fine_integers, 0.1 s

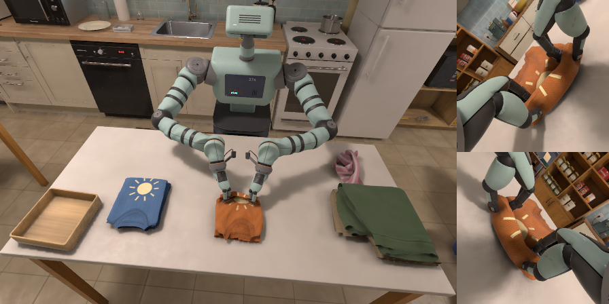R 608 -46 838, 8 3 -100, 93 35 9, 3, tips 14 33 103, 17 49 105, 4 49 104. L 606 63 838, 8 -2 -100, -96 27 -9, 2, tips 13 -36 102, 14 -51 105, 4 -51 104. Base. Camera 1151 -9 1610, -72 -4 -70, -8 100 2
60782,-4582,83842,17541,25407,1145,343,1395,3288,10285,1700,4872,10526,371,4909,10446,60647,6283,83821,-18610,24639,-1080,239,1350,-3619,10153,1441,-5150,10458,383,-5086,10389,0,0,0

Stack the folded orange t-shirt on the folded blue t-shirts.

60856,-4583,83733,17556,25425,1103,0,1735,6113,8750,1641,2604,9409,395,4015,10004,60734,6286,83793,-18621,24645,-1058,0,1704,-6007,8819,1679,-3104,9568,409,-4282,9991,23,-2,-1
